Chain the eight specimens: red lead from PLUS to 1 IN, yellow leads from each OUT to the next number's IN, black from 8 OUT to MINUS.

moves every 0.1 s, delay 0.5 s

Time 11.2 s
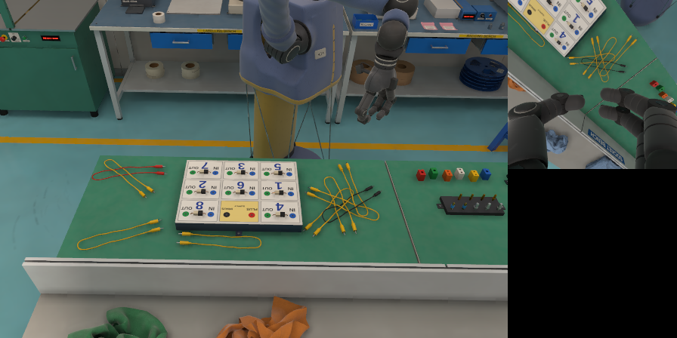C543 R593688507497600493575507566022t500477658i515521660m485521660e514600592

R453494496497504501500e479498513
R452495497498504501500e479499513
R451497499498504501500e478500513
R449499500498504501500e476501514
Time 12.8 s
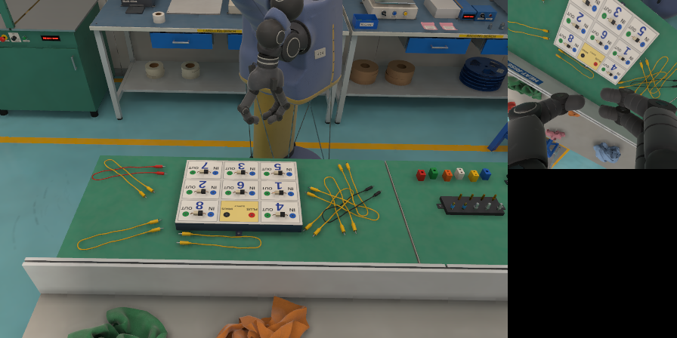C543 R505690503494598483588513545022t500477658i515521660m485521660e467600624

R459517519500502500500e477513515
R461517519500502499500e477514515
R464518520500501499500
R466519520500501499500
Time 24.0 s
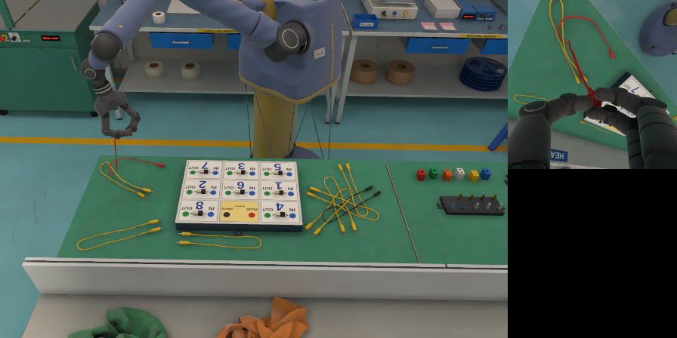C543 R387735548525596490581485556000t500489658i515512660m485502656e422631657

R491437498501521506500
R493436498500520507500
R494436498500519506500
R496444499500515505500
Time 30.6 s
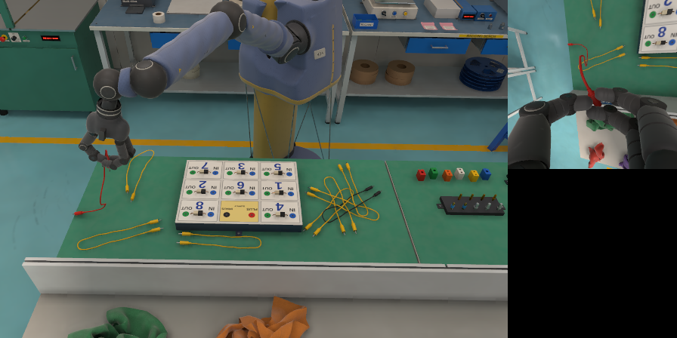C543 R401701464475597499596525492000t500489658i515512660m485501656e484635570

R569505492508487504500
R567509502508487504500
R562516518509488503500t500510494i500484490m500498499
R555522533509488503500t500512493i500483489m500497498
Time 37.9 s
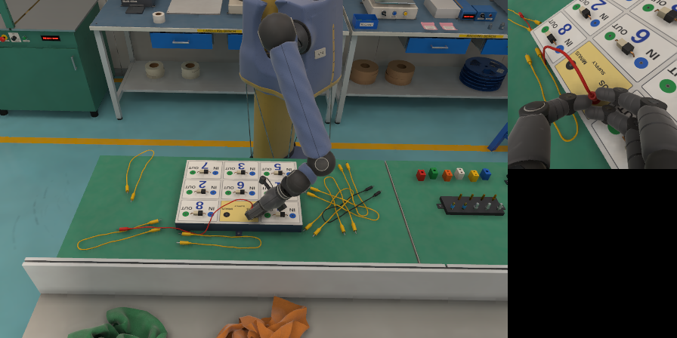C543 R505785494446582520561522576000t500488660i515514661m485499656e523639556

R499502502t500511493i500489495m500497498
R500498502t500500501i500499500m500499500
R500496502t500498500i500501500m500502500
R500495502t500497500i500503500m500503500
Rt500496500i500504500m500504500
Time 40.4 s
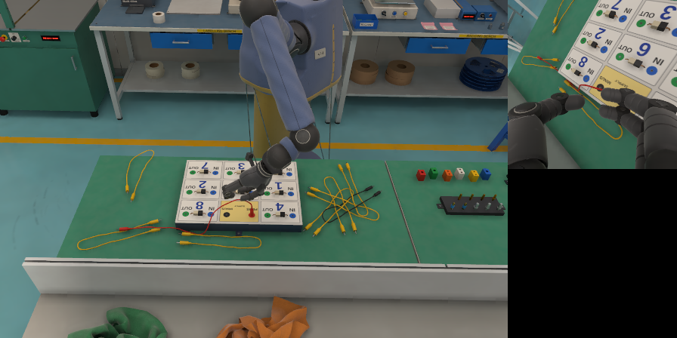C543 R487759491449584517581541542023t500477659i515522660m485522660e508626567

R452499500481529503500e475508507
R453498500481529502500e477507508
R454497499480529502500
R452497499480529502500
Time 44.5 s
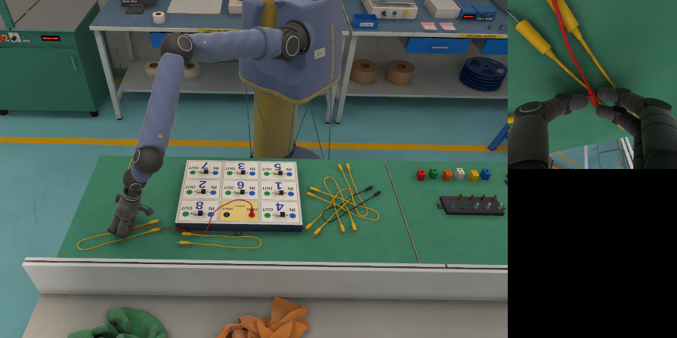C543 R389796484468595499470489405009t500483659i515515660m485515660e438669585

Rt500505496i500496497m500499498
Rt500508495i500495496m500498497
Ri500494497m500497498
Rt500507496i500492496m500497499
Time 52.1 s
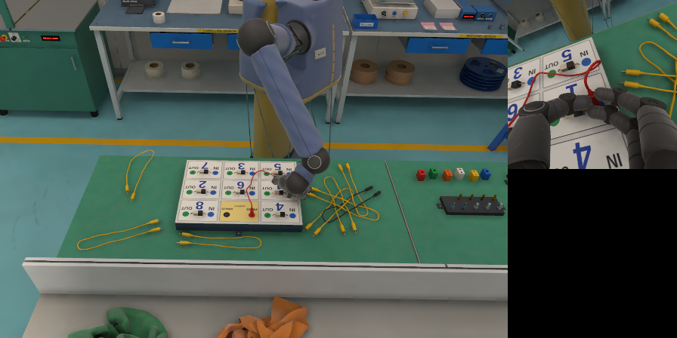C543 R541782524501576566592524471000t500487659i515512661m485503657e506644556

hold
hold
R500499501498500500500t500512493i500485490m500497498
R500499501496500500500t500518488i500480487m500492495
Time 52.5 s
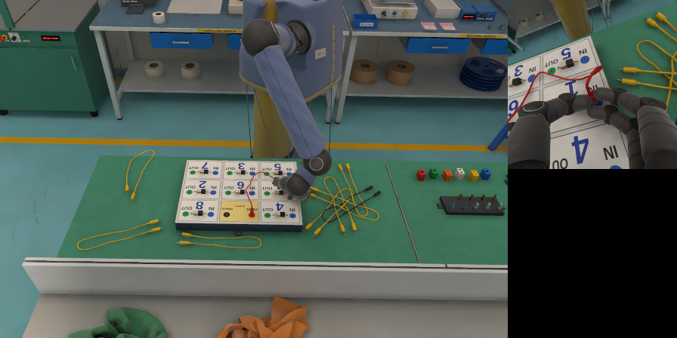C543 R541781521501575566592524471000t500486660i515512661m485503657e510644556

R499501501495500500500t500520486i500479485m500491494
R499502501494500500500t500521486i500477485m500492495
R500504502495500500500m500493496
R500505502496500500500
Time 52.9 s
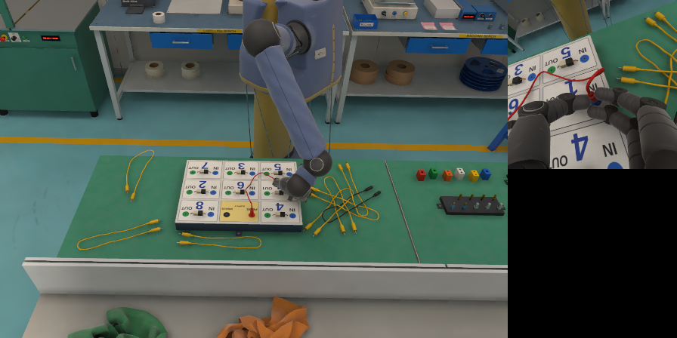C543 R541781521501576566592524471000t500486660i515512661m485503657e510644555

R500506501497500501500
R499507502
R499507502499500500500
R499507502t500522484i500479489
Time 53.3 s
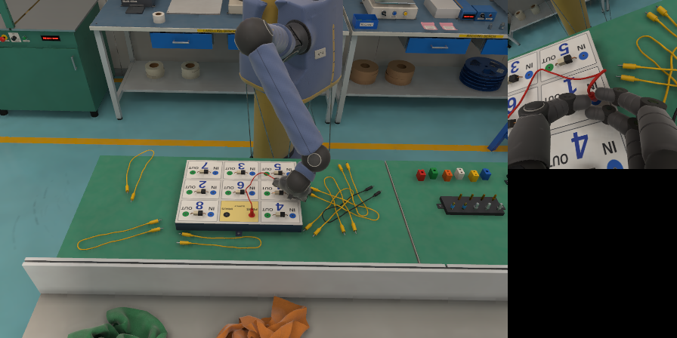C543 R541782521501580561592522469000t500487660i515513661m485499655e503644557

hold
hold
hold
R500502502t500516490i500483492m500495497
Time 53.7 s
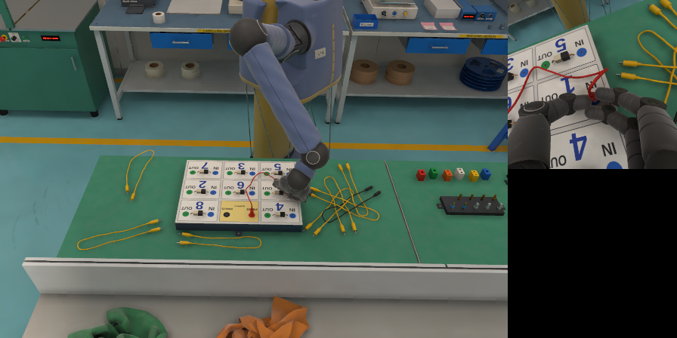C543 R541784521500582558592522469000t500487660i515513661m485499655e500644558

R499499502t500506497i500494498m500498499
R499497502t500499500i500501500m500501500
R499496503t500498500i500502500m500502500
R499496503t500496500i500503500m500504500
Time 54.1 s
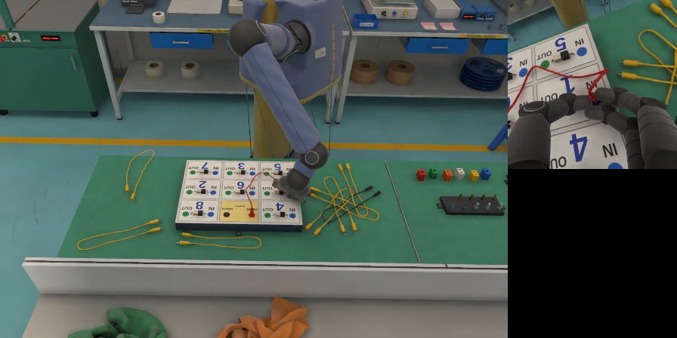C543 R541785521501582557593521469000t500488659i515513661m485499655e499645558

Rt500495499i500504499m500505500
Rt500490501i500510499m500515502
Rt500493500i500509499m500518504
Ri500503500
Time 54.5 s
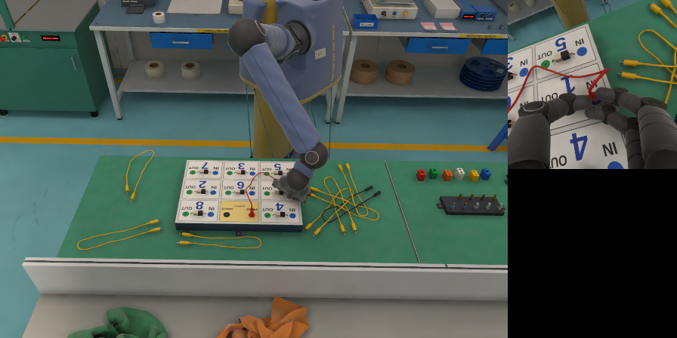C543 R541784521501582557593521469000t500487659i515514661m485499655e499645558

Rt500499499m500509502
R500497501m500504501
R500490496m500502501
R500479491i500499499
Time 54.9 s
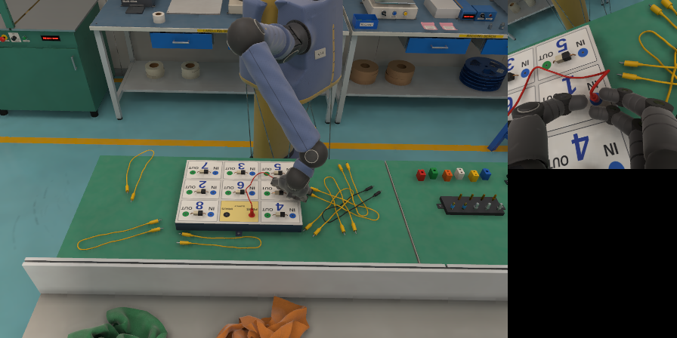C543 R541784521501582557592521469013t500479659i515521661m485509656e498644559

R500462490
R497450493499500500500
R481452500496499499500
R463462506494498499500
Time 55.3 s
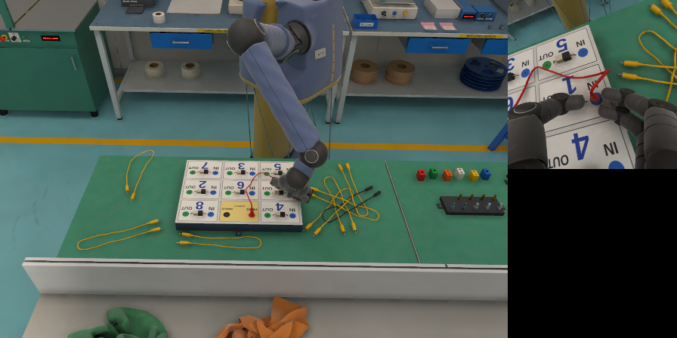C543 R541783521501582557592521469022t500477658i515522661m485521659e498644559

R450477508494498498500e475478526
R446490508493498499500e471484525
R448497508492498499500e465492524
R449498508492498499500
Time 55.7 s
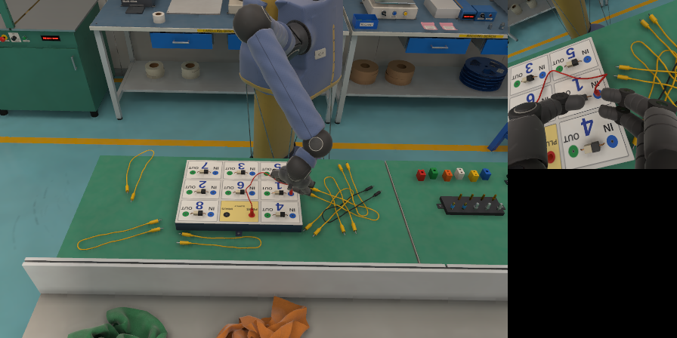C543 R539766517501583556593520468022t500477658i515522660m485521660e503635563

R450498509492498499500
R452498508491498499500
R453499508491497499500
R452499508490497499500
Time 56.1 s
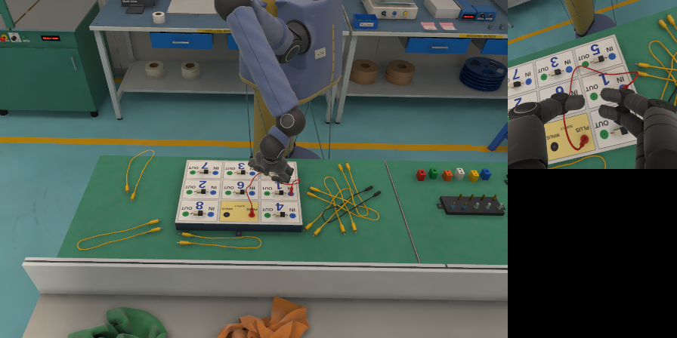C543 R517758519502589546594514469022t500477658i515522660m485521660e488624576

R452498508489497499500e471496532
R449498509489497500500
R445498509488497500500
R445498509488497499500
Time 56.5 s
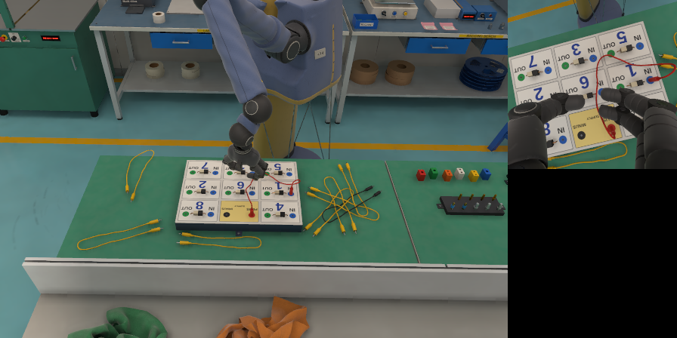C543 R495758522504594534595507470022t500477658i515522660m485521660e469622590

R444498510488497499500
R444498510487497499500
R445499509487497499500
R445498509488497500500e479505536
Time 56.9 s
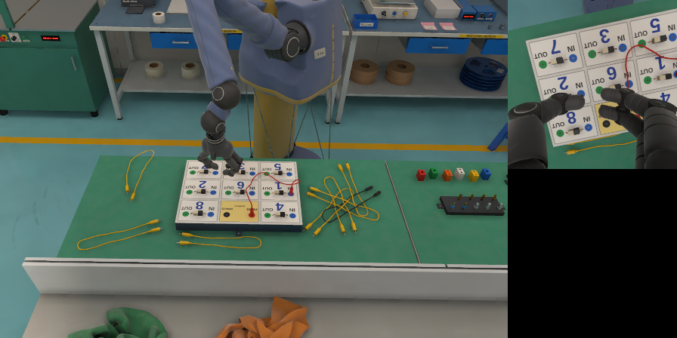C543 R473759524505598519596500473022t500477658i515522660m485521660e455619607

R445499509488497500500e481506534
R444498509488498500500
R443499509488498500500
R445504509489497500500
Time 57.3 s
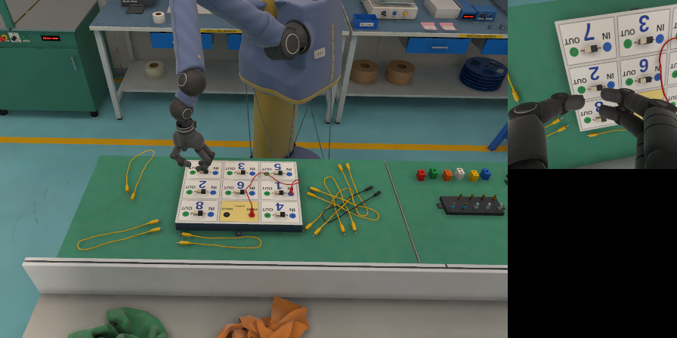C543 R448759527508600501597493479022t500477658i515522660m485521660e442619627

R447510509490497501500
R449519508490498501500
R453529507490499501500
R457537506491499501500e479531503
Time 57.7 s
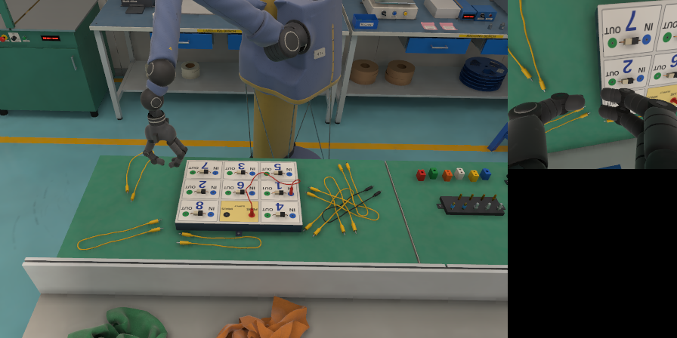C543 R423758530509598483598488485022t500477658i515522660m485521660e432622644

R460540505492499501500e481532498
R467538504494499501500
R474534504
R484524502499500501500
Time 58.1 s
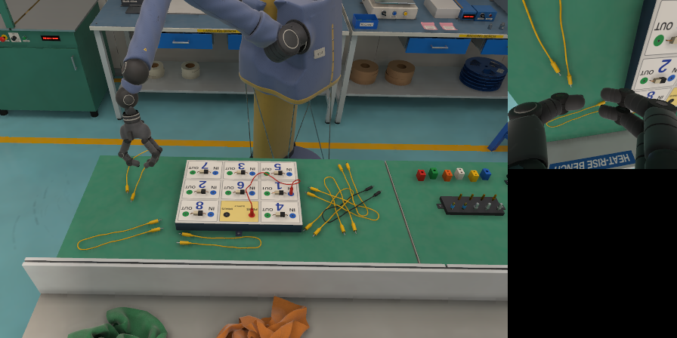C543 R399765534511594469599486491022t500477658i515522660m485521660e423630657

R495515500499500501500
R500507501
R501501501
hold
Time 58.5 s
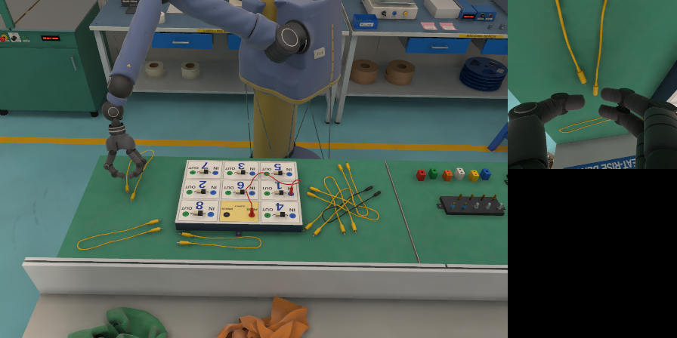C543 R382783535512591460599485494022t500477658i515522660m485521660e415643659

hold
hold
hold
R502498499
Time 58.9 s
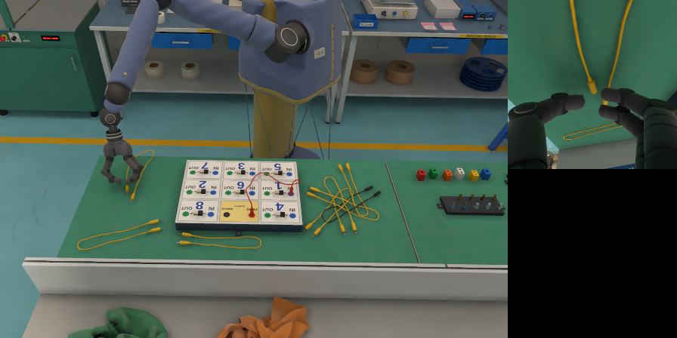C543 R379789536511590459599485495022t500477658i515522660m485521660e412649658

R503499499
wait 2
R501498500
hold
R502500500
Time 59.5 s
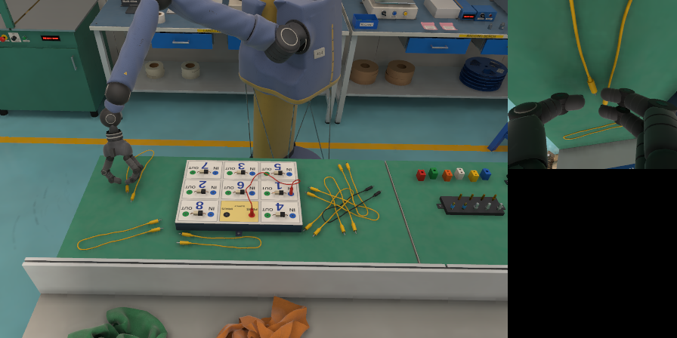C543 R379789536511591459599485494022t500477658i515522660m485521660e412649658

R502505500
R502510500
R502514499
R502513499
R501509500
R501504501
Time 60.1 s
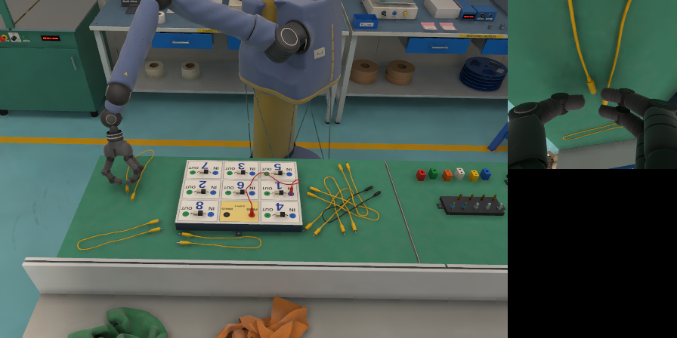C543 R379790535511591459599485494022t500477658i515522660m485521660e412649658

hold
hold
Rt500503500i500497500m500497500
Rt500505500i500495500m500495500
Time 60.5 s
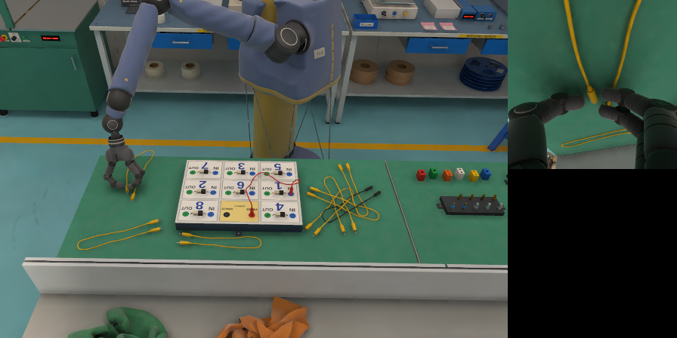C543 R379796535511591459599485495022t500477658i515522660m485521660e410653656

hold
Rt500504500i500495500m500495500
Rt500503500i500495500m500495500
Rt500503500m500495500
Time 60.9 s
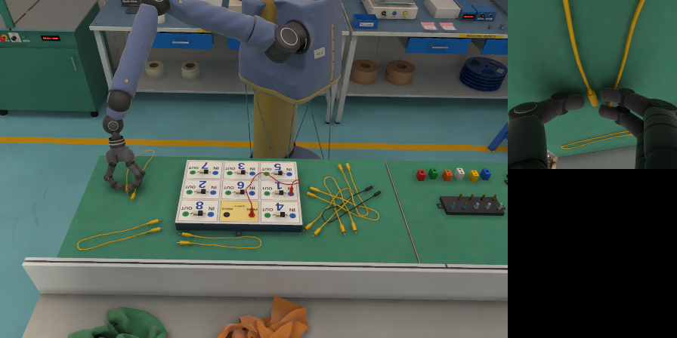C543 R379797535511591459599485495021t500477658i515521660m485521660e410653656

Rt500503500i500495500m500501500
Rt500504500i500496500
Rt500499500i500496501
Rt500501498i500499499m500497499
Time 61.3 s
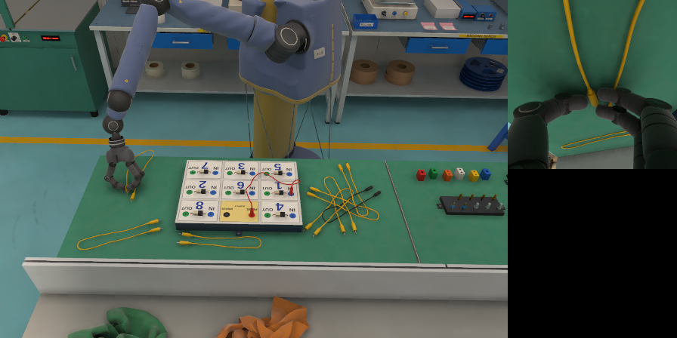C543 R379797535511591459599485495011t500482659i515516660m485516660e410653656

Rt500504496i500497498m500494498
Rt500507495i500496497m500492497
Rt500505497i500497498m500497499
Rt500504498
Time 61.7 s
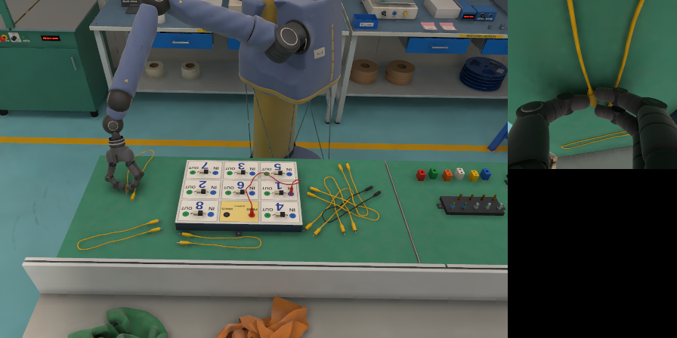C543 R379797535511591459599485494006t500485659i515512660m485515660e410653656

Rt500502499i500498499m500502501
hold
hold
R502489500t500503498i500496499m500499500
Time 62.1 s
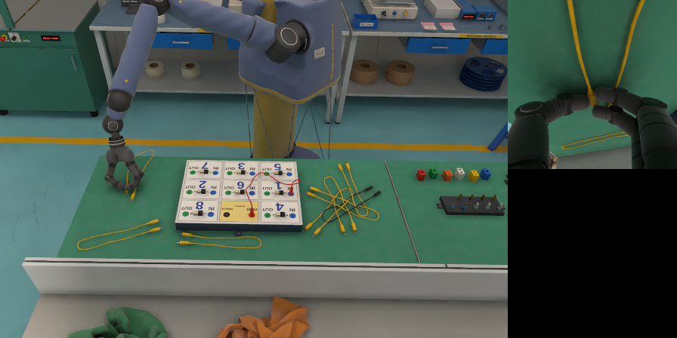C543 R379797535511591459599485494003t500485658i515512659m485509658e410653656

R506478500501500500500t500506497i500495498m500497499
R518466500504500501500i500494498m500496499
R532460499507500503500
R536461498511500504500t500507497i500492497e520470481
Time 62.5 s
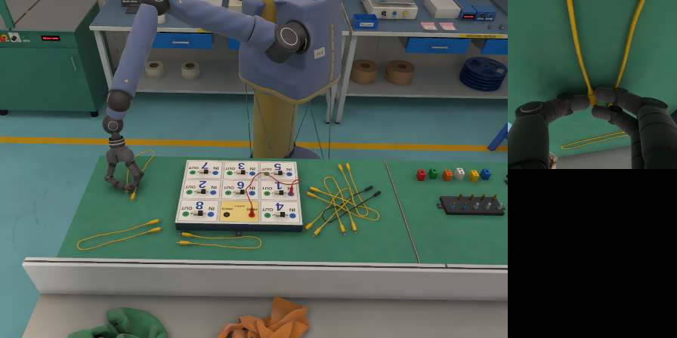C543 R379797535511591459599485495004t500485658i515512659m485510658e410653656

R535465498513500504500t500509495i500490495m500497499
R536472498515499504500t500510494i500489494m500496498
R538478498516499504500t500511493i500488493m500496498
R539484497516499504500t500513492i500486493m500496498
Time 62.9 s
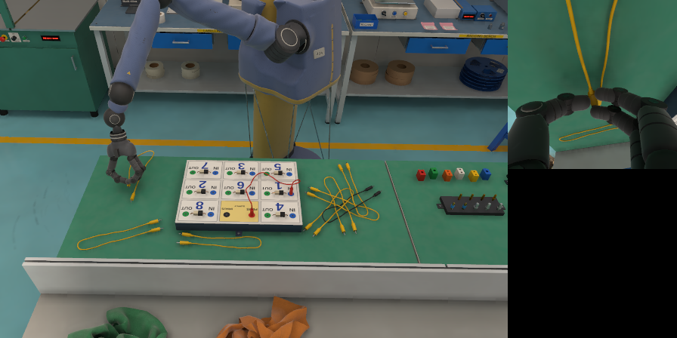C543 R384786535510592463599487494002t500486658i515513660m485507657e413647657

R538488497516499505500t500513491i500485491
R538492498517500505500t500514491i500483491m500496499
R538495498516500504500
R536498498516499504500
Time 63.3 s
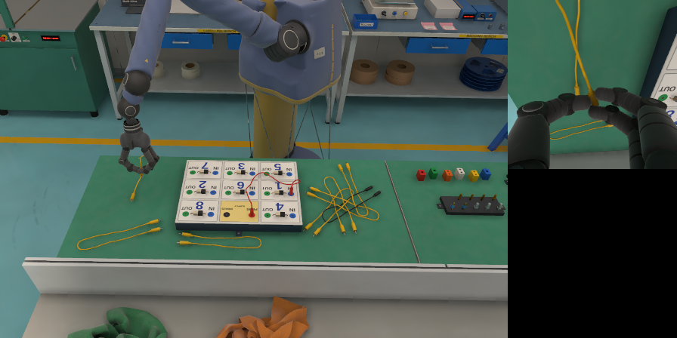C543 R400773535503598481600495493000t500487658i515512660m485504656e424631648

R535498499515499504500
R534500499514500504500
R533499500514500504500
R533500500513500503500
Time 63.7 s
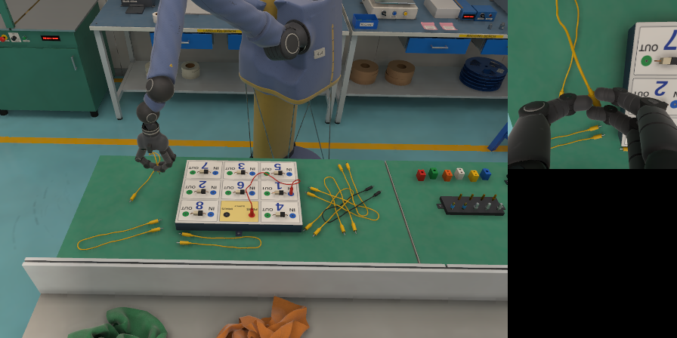C543 R416768535495600505600505493000t500489658i515512660m485502655e439621628

R533500500513500503500
R532500500512500503500
R534501500512500503500
R536503500511500503500
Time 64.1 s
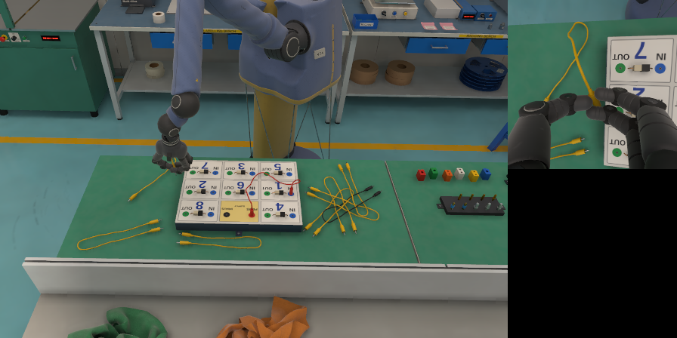C543 R431768535489596527599513496000t500489658i515512660m485501655e453620609

R536507500510500502500t500511493i500484492m500498499e527523462
R534513500509500502500t500513492i500483491m500497498e522526465
R525516500506500501500e518523471
R513515500t500512493i500485491m500498499e513516481
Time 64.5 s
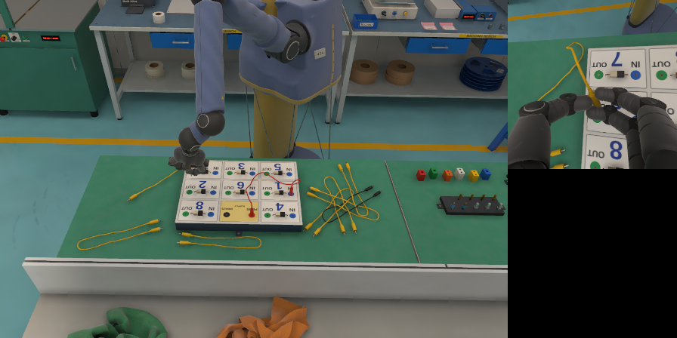C543 R446769535484588544598519499000t500489658i515512660m485501655e468622591

R504509501t500510494i500486492m500499500e507510489
R500502502t500510493i500485491m500498499
hold
Rt500508495i500487493m500499500
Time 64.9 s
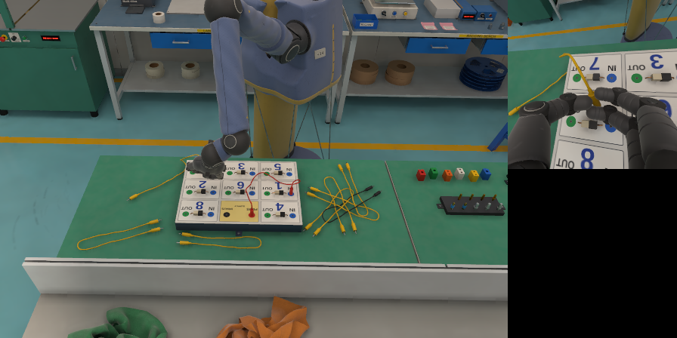C543 R461773534480580556597523502000t500489659i515512661m485501655e480629577

hold
hold
hold
R499498502
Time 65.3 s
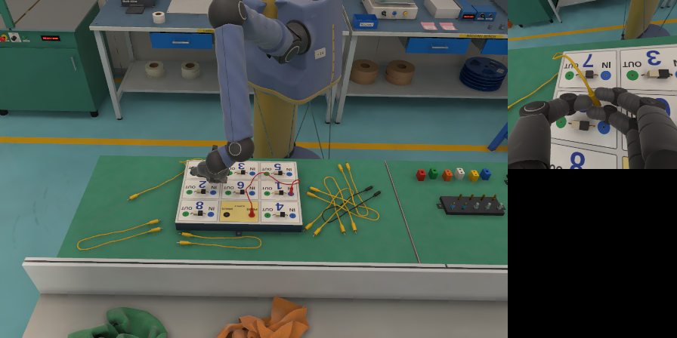C543 R463777534480580557597522502000t500489659i515512661m485501656e483632573

R499498503
hold
hold
hold
